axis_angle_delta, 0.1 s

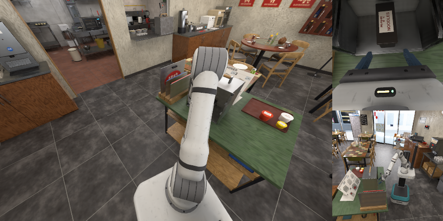R 470 -416 98, 19 -62 -76, -95 -30 0, 91. Base. Head -25 45. Camera -2 115 713, 64 -30 -71, -42 -91 0

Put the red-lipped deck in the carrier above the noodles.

position: -0.7 4.7 2.7; rotation: -0.11 0.54 0.84 4.7; gripper: 5.1
base: 0.0 0.0 0.0
head: 0.1 0.1
